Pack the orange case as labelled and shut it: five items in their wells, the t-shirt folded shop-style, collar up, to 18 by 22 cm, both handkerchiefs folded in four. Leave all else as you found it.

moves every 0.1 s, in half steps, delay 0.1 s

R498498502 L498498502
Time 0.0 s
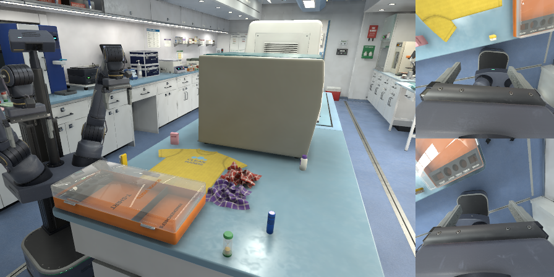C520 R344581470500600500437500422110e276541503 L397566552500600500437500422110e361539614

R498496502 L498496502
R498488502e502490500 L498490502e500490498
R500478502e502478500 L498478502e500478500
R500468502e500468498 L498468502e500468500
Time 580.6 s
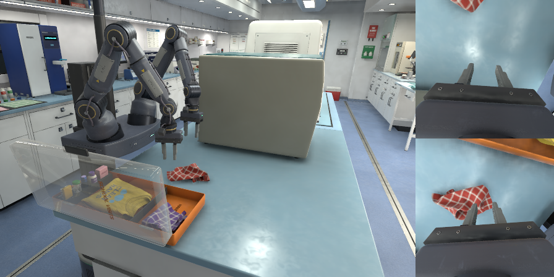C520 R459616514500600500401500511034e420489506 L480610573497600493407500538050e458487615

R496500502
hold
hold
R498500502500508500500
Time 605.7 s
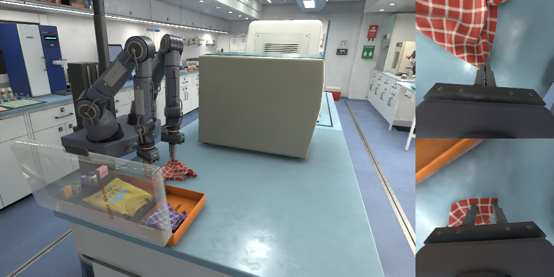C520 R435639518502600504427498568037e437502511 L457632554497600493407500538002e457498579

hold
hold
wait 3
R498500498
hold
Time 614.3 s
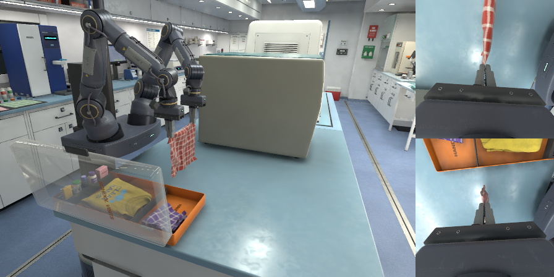C520 R464584498501600505408499538002e401480507 L484583546497600493408500538002e454485610

L502496500
R498498502
hold
hold
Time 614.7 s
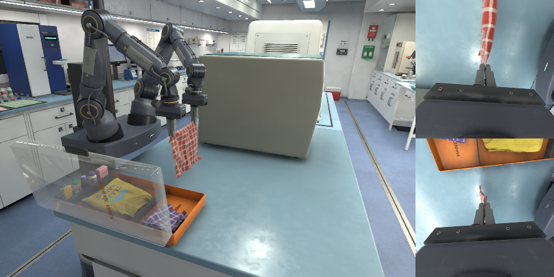C520 R465583498502600505408500538002e401480507 L485582546497600493407500538002e454485610

hold
hold
hold
hold
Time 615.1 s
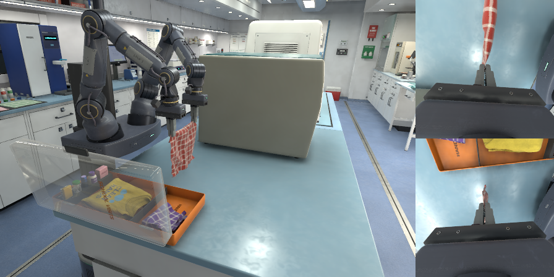C520 R465583498502600505408500538002e401480507 L485582546497600493407500538002e454485610

hold
hold
hold
hold
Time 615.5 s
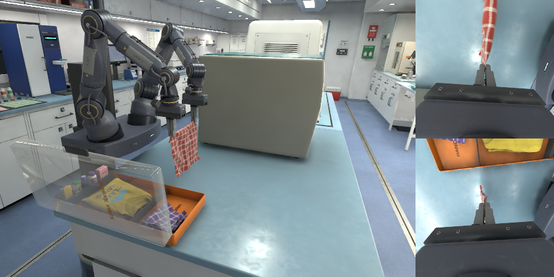C520 R465583498502600505408500538002e401480507 L485582546497600493407500538002e454485610

hold
R490508505 L490508505
R479518509 L479520509
R469526512 L469530512
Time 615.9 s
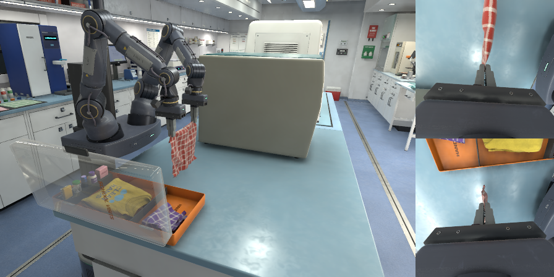C520 R463585498502600505408500538002e400480507 L483585547497600493407500538002e454485610

R461532515498498500500 L461534515
R457538517 L457536517
R459536519 L457536517
R459536517 L459538517
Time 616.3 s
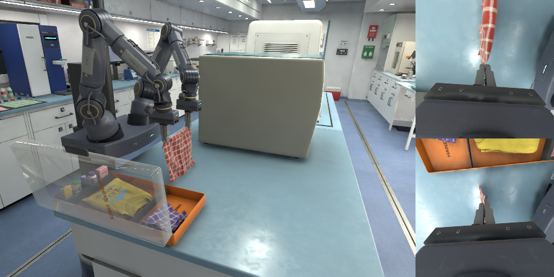C520 R456592501502600504407500538002e399479508 L476592550497600493407500538002e452484609

R459538517 L461538517
R461540515 L461538517
R461540515 L459542517
R461540515 L461542515
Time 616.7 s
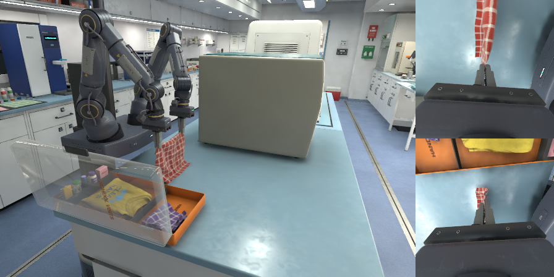C520 R448601505502600505407500538002e400480508 L467600553497600493407500538002e452484607

R461542515 L461542515
R463542516 L463542516
R463542516 L463542516
R463544516 L463542516
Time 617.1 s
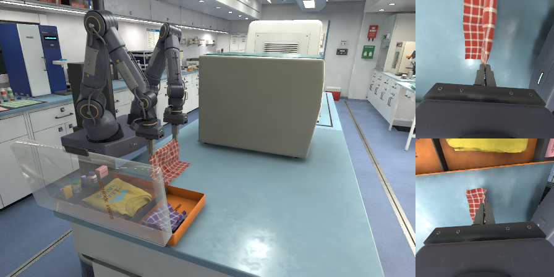C520 R440610508502600504407500538002e405481508 L459610556497600493407500538002e452486601

R463544516 L465544516
R469538514 L471538514
R475532512 L473532512
R479524509 L479524509
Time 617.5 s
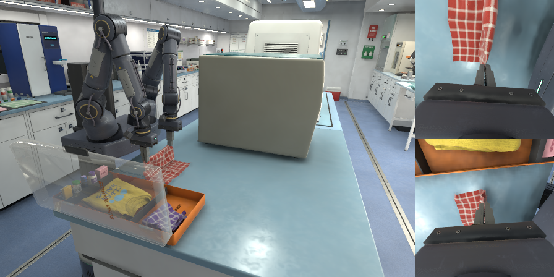C520 R432620511502600504407500538002e414485509 L452620559497600493407500538002e452488592

R486516505 L486518507
R492508503
hold
hold
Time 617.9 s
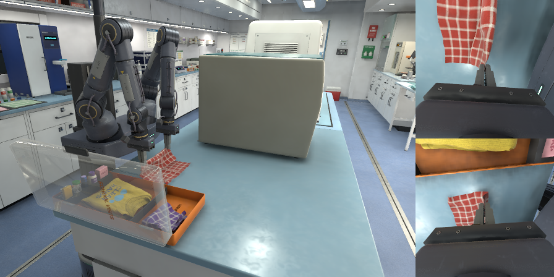C520 R430622512502600505407500538002e416487508 L450622560497600493407500538002e451489588

hold
R498500502
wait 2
R500498500
R506492498 L504494498502500500500
R514488497502500502500 L512490497502500502500
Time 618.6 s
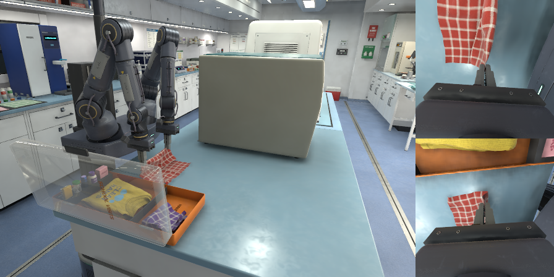C520 R431622512502600505407500538002e416486508 L450622560497600494407500538002e451489589

R522486493504502506500 L524488494502500506500
R529488492503502508500e495502482 L531488492503500508500
R533496490503500508500e507510480 L535496490503502508500
R533504488503498508500 L533504490503502508500e534520508
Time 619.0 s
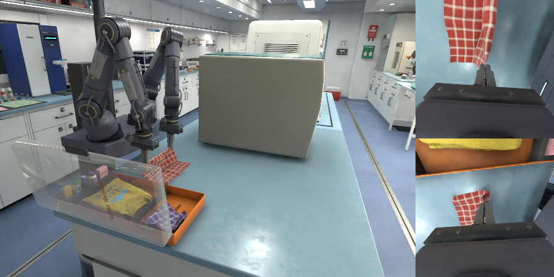C520 R437620510496600507408494538002e415487505 L457620558492600496408494538002e459491595

R531512490503498508500 L531512492503500508500
R529518492503500508500 L528518494503500508500
R525526492504500506500 L526526494503500508500
R518530493504500506500 L520530495502500506500
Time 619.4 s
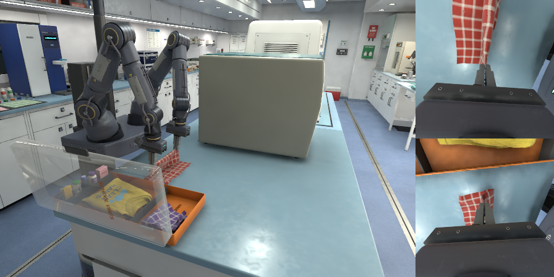C520 R443623508491599510408488538002e423492502 L463623556486599499408488538002e466497594

R512528495 L512530497502500504500
R506524498502500504500 L508526499502502504500
R502520500 L504520500
R502514500 L502514500500500502500
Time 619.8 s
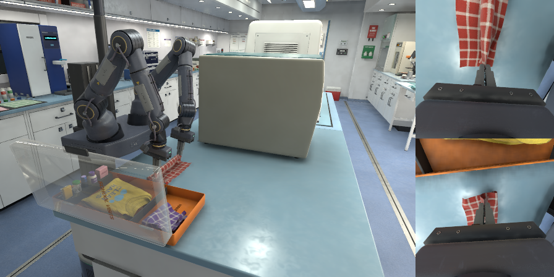C520 R446629506487598511409483537002e429498500 L466630556482598500409483539002e471503592

hold
hold
hold
R496488502500498502500 L496488502
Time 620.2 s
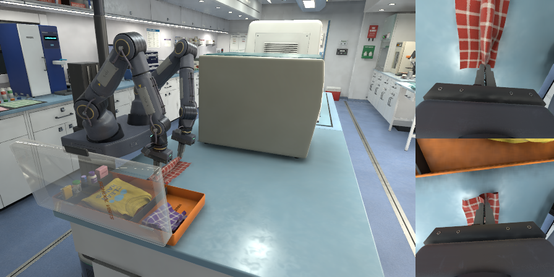C520 R446631506487598511409484537002e429498500 L466631555482598500409483539002e472504592

R494476504 L494476504
R490466505 L488464505
R482460507 L481458509
R471464512500500502500 L471464512
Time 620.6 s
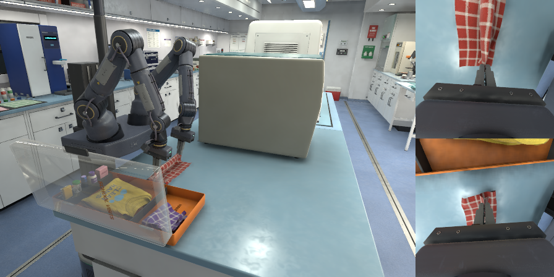C520 R444624507486598511408483536002e424493502 L464624556482598500409483539002e468499596

R465472516 L463474516502500502500
R459482517502498502500 L457482517
R455490517502498504500 L455488517
R453496519502500504500 L453498519502500504500
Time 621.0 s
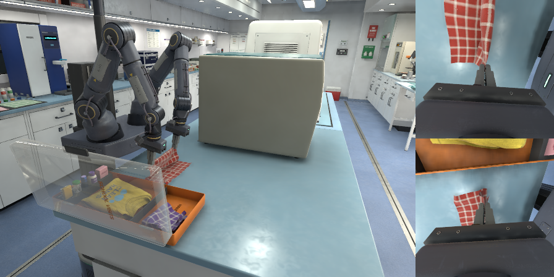C520 R435620511484598512409481536002e418489504 L456620560481598501409482538002e464494598

R455504519502500504500 L455506521
R457514519502500504500 L457514519502500504500
R457520517502500504500 L459520517502500506500
R457524517502500506500 L459526517502500506500
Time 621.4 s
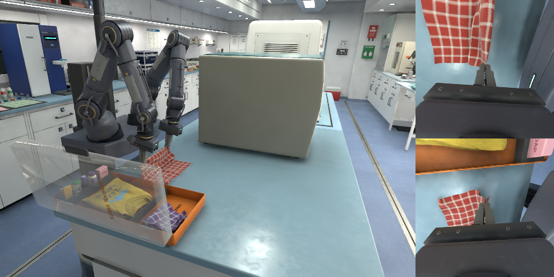C520 R427622514482597513409478536002e419489504 L447622563478598502410479538002e463495595

R461526515502500506500 L461526517502500506500
R467526514502500506500 L467526514502502506500
R471524512504500506500 L471524512502502506500
R481518509 L479518509502500504500
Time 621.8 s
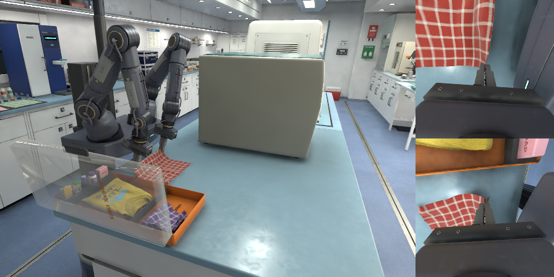C520 R420628517477596514410474535002e425494503 L440628566474596504411474539002e466499590

R486512507 L486512505
R492506503 L492506503
R496502502
hold
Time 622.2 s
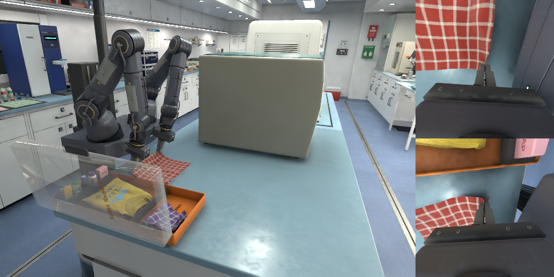C520 R417630518476596515410472535002e427496503 L437630567472596504412473538002e466500588

hold
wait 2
R506496498 L506498498
R516494495498500498500 L516494495498500498500
R527492492496500494500 L525492490498500494500
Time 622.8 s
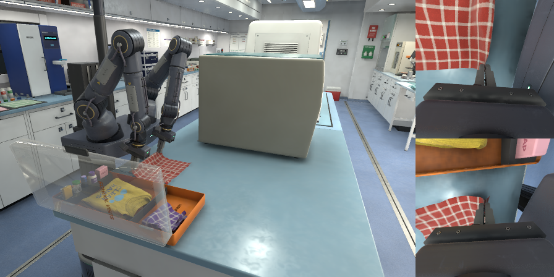C520 R419630517477596515410473535002e427495503 L439630567473596504411474538002e466500589

R531492490496500494500 L531494488498500494500
R533496486498500494500 L533496486498500494500
R535498486498500494500 L535498486496500494500
R535498486496500494500 L533498488498500494500
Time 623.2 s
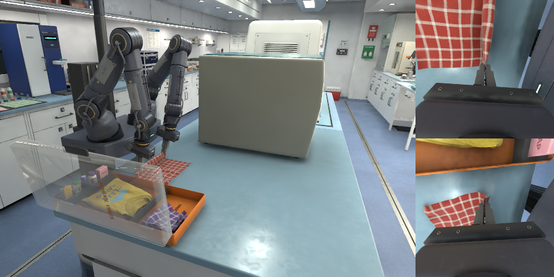C520 R426629514482597513409478536002e426494503 L447629563477597502410478539002e466499590

R533498486 L535498488498500496500
R533500486498500496500e503504490 L535500488498500496500
R533502486498500494500 L533500488498498494500
R531502486498500494500 L533502488498500494500
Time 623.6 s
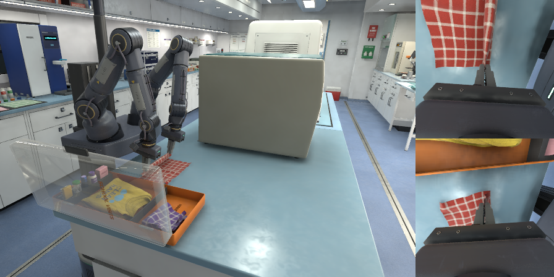C520 R434629511485598511409482536002e426495502 L454629561481598501409482538002e467499591

R531504488498500496500 L533504486496500496500
R529506490498500496500 L529506488
R522506493 L523506491498500496500
R516504495498500498500 L516506493
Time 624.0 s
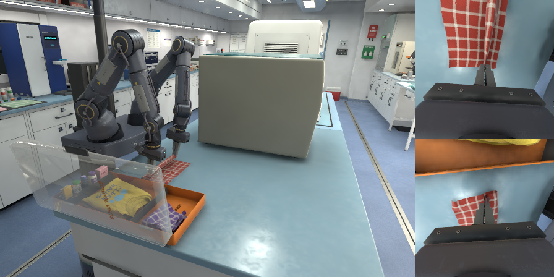C520 R440630509488599510408485536002e428497502 L461630558483599499409485539002e469501591

R508504497498500498500 L510504495
R504502498
hold
hold
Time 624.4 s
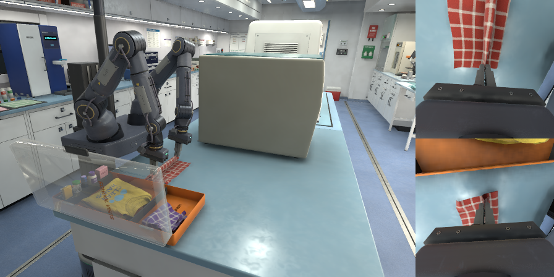C520 R442631508488599510408486536002e429497502 L462631557484599499409486539002e470502591

hold
R508502497 L510502497
R519504491502502498500 L518504493
R514504493 L514504495
R504500498500500500540 L504502498498498500540
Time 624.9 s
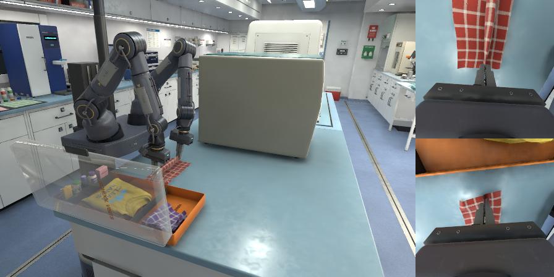C520 R445632507489599511408486537002e429498500 L465632556484599499409486539002e471503591

R498498502498500500540 L498498502498498498540
R498498502500500500540 L498498502500500498540
R498500500500500500540 L498498500500500500540
R498500500500500500533 L498500500500500500534
